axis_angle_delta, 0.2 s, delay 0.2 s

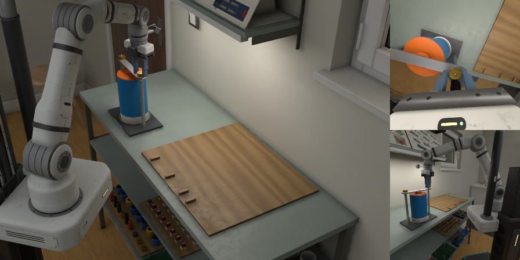R 150 558 263, 0 0 -100, 91 -41 -1, 35. Base. Camera 764 -1030 1099, -20 81 -54, 97 25 0

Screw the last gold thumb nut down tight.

position: 0.0 0.0 0.0; rotation: 0.00 0.09 -1.00 0.3; gripper: 0.0
base: 0.0 0.0 0.0
